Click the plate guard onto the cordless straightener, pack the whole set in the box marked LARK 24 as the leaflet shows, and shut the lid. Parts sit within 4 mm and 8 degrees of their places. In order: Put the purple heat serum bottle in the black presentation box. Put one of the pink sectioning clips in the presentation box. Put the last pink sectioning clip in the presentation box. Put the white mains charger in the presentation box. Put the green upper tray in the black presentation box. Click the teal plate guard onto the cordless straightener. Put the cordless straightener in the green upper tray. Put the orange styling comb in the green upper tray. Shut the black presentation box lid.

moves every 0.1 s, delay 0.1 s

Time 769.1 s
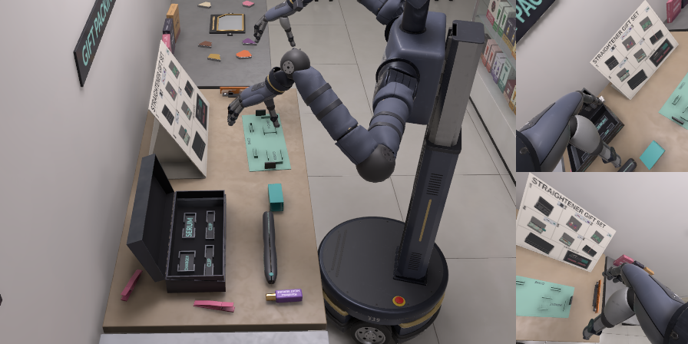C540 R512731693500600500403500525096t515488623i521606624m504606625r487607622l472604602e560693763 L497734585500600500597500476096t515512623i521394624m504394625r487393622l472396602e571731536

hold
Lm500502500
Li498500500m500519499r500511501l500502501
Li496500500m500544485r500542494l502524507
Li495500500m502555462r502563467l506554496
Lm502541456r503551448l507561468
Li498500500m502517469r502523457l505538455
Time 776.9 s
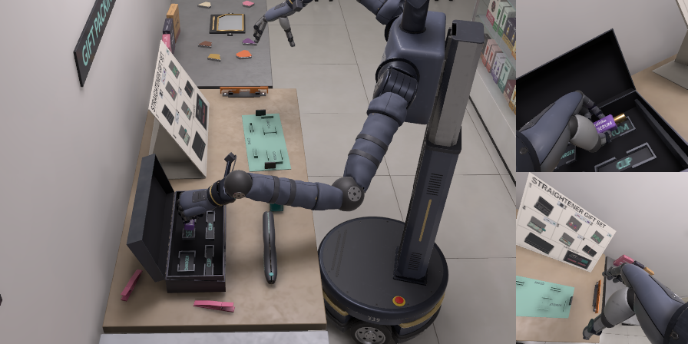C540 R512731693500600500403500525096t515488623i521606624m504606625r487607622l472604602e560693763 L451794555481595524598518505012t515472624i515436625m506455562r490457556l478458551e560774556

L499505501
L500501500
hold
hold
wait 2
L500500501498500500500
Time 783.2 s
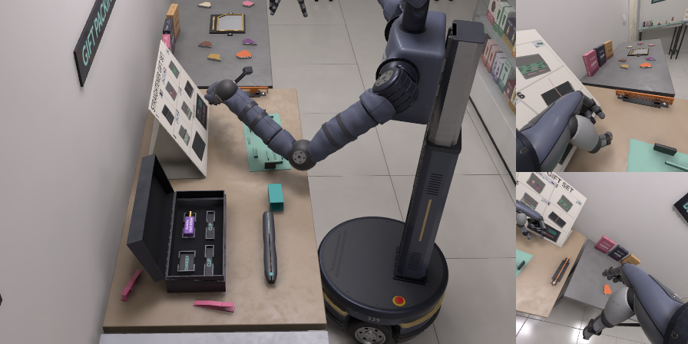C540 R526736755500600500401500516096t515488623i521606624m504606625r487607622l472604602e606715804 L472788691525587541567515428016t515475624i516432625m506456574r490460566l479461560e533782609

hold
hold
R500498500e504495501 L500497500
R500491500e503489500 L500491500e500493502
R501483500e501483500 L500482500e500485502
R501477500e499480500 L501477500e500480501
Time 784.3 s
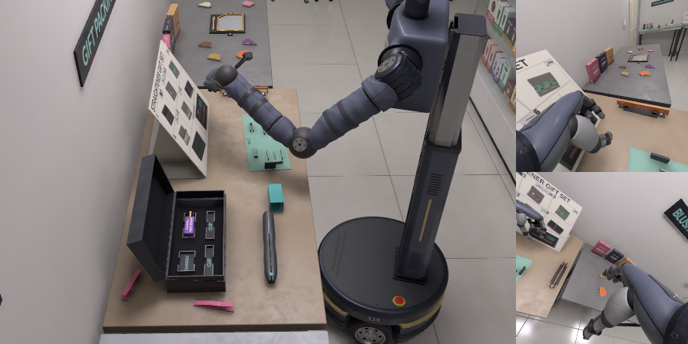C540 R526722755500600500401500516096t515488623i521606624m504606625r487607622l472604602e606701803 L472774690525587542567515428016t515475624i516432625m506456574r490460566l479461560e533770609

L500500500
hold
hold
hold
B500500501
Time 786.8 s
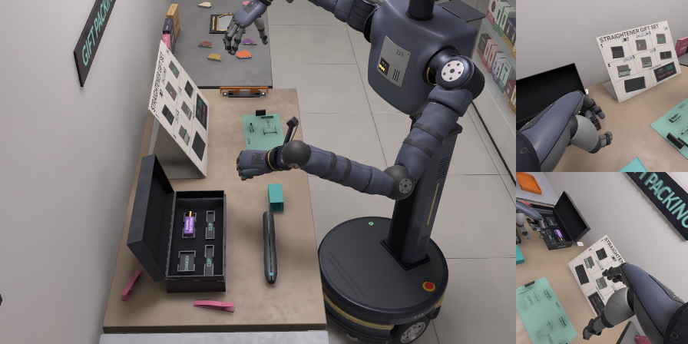C540 R491721661500600500417500444096t515488623i521606624m504606625r487607622l472604602e520699755 L497773577490587548599515493016t515475624i516432625m506456574r490460566l479461560e594768561

B500500585
L501500500 B500500585
B500500585
B500500583
B500500581
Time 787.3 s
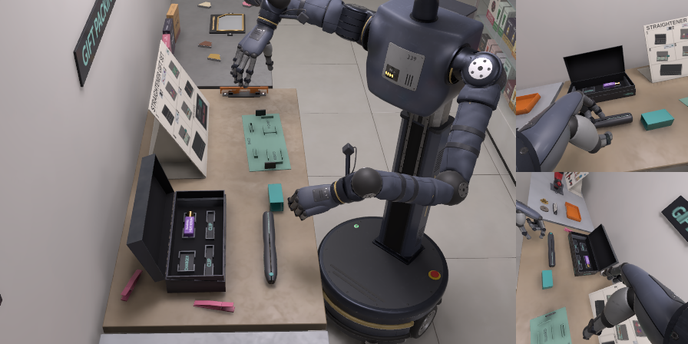C540 R500721619500600500439500421096t515488623i521606624m504606625r487607622l472604602e497699716 L532773540475587542596515525016t515475624i516432625m506456574r490460566l479461560e629768556

B500500579
B500500577
B500500573
B500500570
B500500566
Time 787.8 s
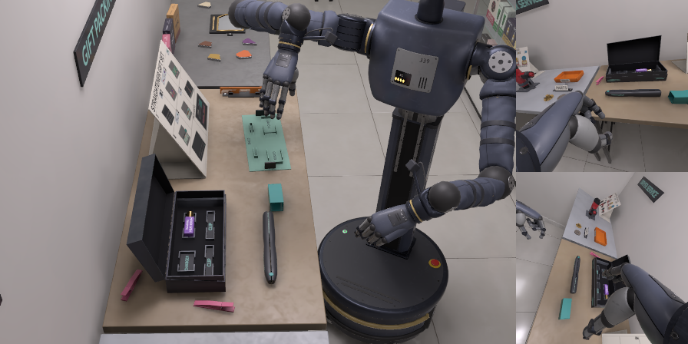C540 R519721584500600500464500407096t515488623i521606624m504606625r487607622l472604602e488699676 L572773518464587533584515551016t515475624i516432625m506456574r490460566l479461560e661768562

B500500561
L499499501 B500500556
B500500552
B500500547
B500500541
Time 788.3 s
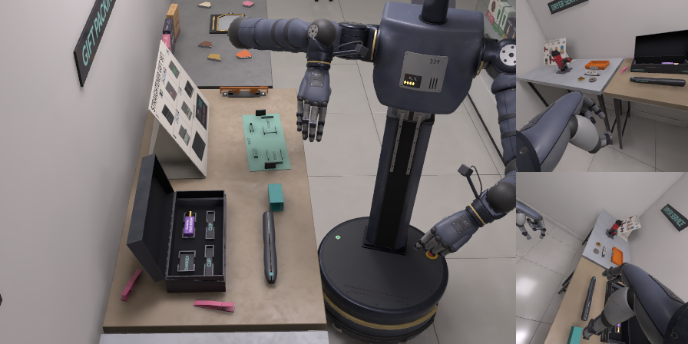C540 R539721562500600500486500401096t515488623i521606624m504606625r487607622l472604602e489699644 L605773510458587524571515569016t515475624i516432625m506456574r490460566l479461560e683768572

R499500501 B500500535
L499500500 B500500530
B500500524
B500500517
R499500501 L499500500 B500500510
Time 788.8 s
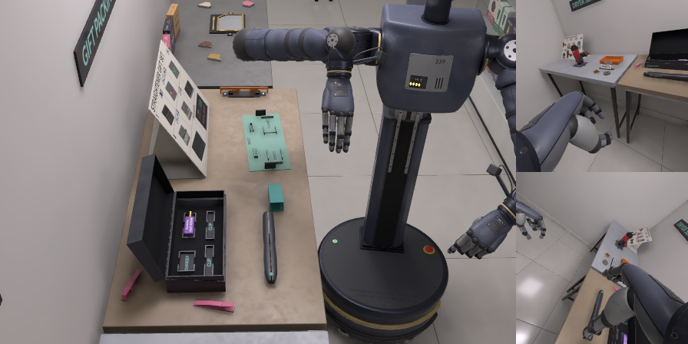C540 R551721553500600500497500400096t515488623i521606624m504606625r487607622l472604602e493699627 L623773508455587519563515577016t515475624i516432625m506456574r490460566l479461560e695768580

hold
B504500497
B511500488
B520500478
L498502498500501500500 B528499469
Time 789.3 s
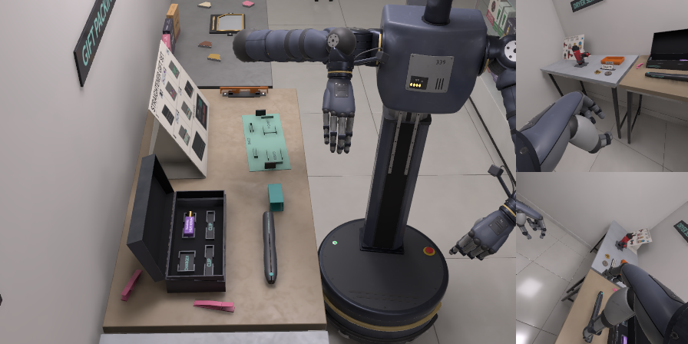C540 R550720552500600500496500400096t515488623i521606624m504606625r487607622l472604602e492699624 L621773506455587519563515576016t515475624i516432625m506456574r490460566l479461560e695768578

R498502497 B536499460
B543498453
R498500500 B550498446
L498500499 B555497440
B560497435
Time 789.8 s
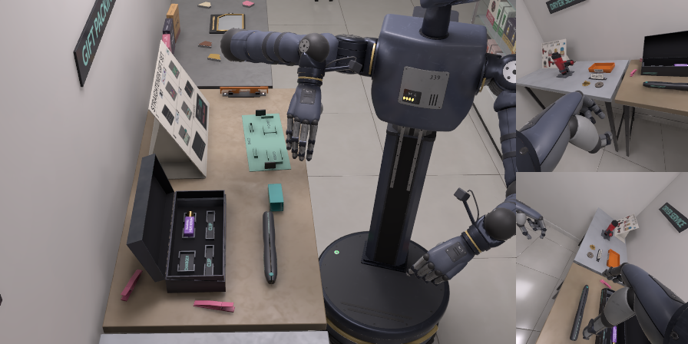C540 R527721544500600500479500402096t515488623i521606624m504606625r487607622l472604602e484699626 L590773487459587527576516563016t515475624i516432625m506456574r490460566l479461560e676768548

B564496431
B567496428
B569495426
B570495425
B570495426
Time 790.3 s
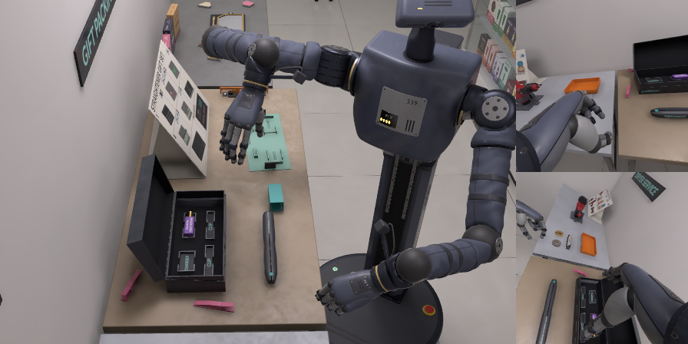C540 R490721540500600500454500411096t515488623i521606624m504606625r487607622l472604602e471699631 L534773468468587537590515540016t515475624i516432625m506456574r490460566l479461560e635768505

B568495428
B565496430
B562496435
B558496439
B552497444
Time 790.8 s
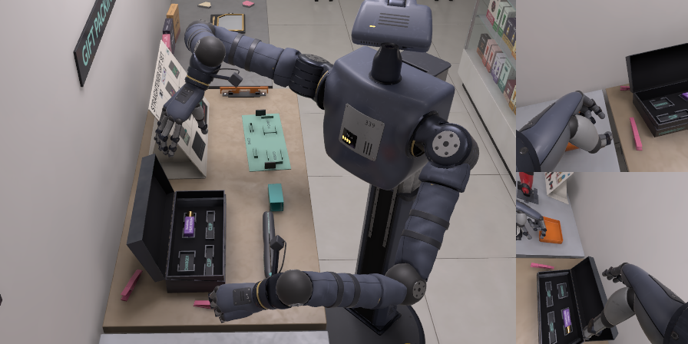C540 R453721546500600500432500427096t515488623i521606624m504606625r487607622l472604602e458699639 L476773465480587544598515515016t515475624i516432625m506456574r490460566l479461560e583768473

B546497453
B539498460
B531498468
L503499500 B523499476
R503499500 B515499485
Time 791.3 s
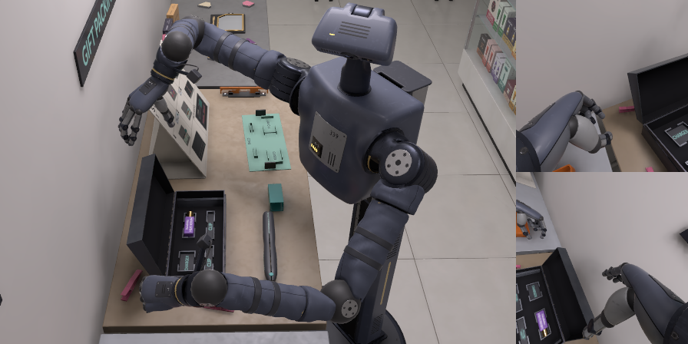C540 R431721555500600500421500439096t515488623i521606624m504606625r487607622l472604602e452699646 L441774471487587547599515499016t515475624i516432625m506456574r490460566l479461560e545768461

L503498499
hold
L503498500
hold
R499500500
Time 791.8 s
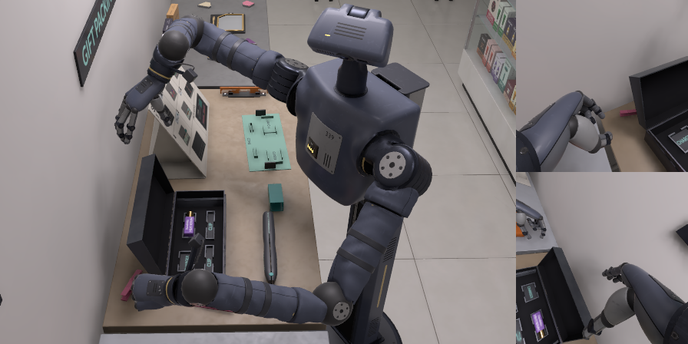C540 R430721555500600500420500440096t515488623i521606624m504606625r487607622l472604602e450699646 L439773471487587547599516497016t515475624i516432625m506456574r490460566l479461560e540768459

hold
hold
hold
hold
hold
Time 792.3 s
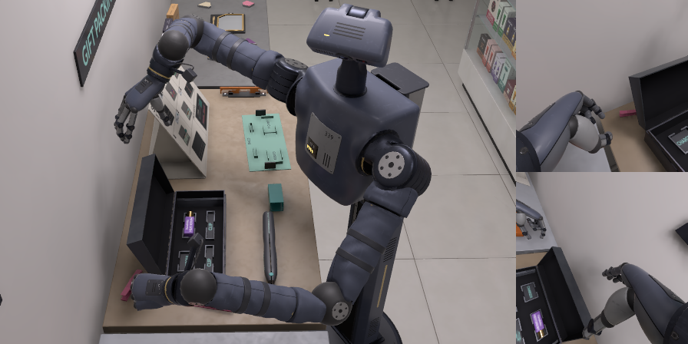C540 R429721555500600500420500440096t515488623i521606624m504606625r487607622l472604602e451699647 L438773471488587547599515497016t515475624i516432625m506456574r490460566l479461560e539768459

L493506509500502500500
L486512518501504500500
L479517526502506499500e483495510
L474520532502508499500e478490511
L470524536502509499500e473489518
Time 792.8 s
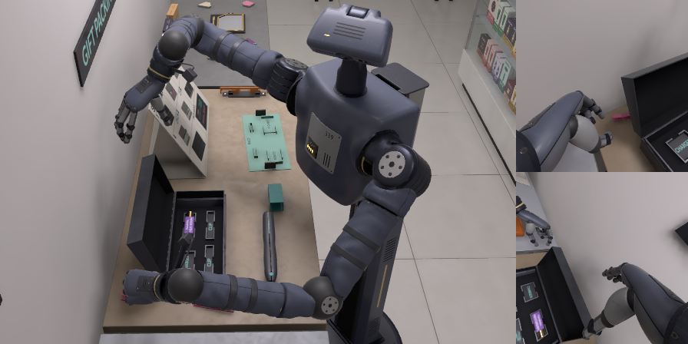C540 R429721556500600500420500440096t515488623i521606624m504606625r487607622l472604602e451699647 L431779480492586550598515490016t515475624i516432625m506456574r490460566l479461560e535767462

L470525538503509499500
L473524536502507500500
L479522530501506500500
L487522519
L494520508499501500500
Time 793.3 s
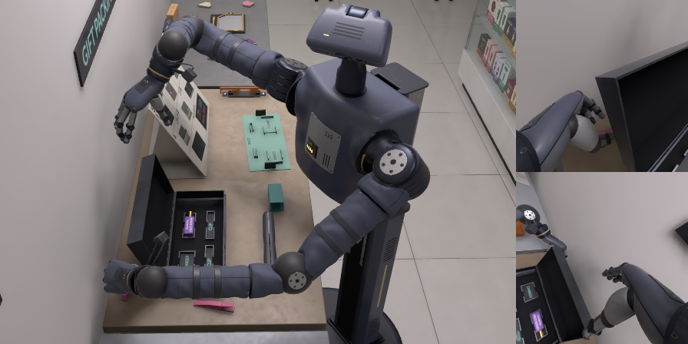C540 R429721556500600500420500440096t515488623i521606624m504606625r487607622l472604602e451699647 L418792499501585553596514476016t515475624i516432625m506456574r490460566l479461560e519760474

L499513502e499498500
L500504500500500501500e501498495
hold
hold
hold
hold
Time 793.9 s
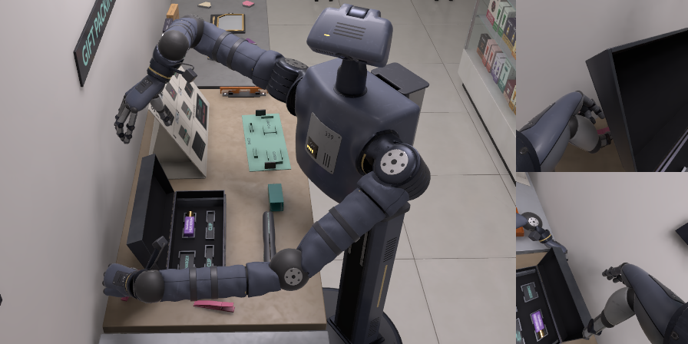C540 R429721555500600500420500440096t515488623i521606624m504606625r487607622l472604602e451699647 L417796500501585553596514476016t515475624i516432625m506456574r490460566l479461560e517759476

L500505500
L500509500
L500512500e498497499
L500512500e498497498
L500510499e497498499
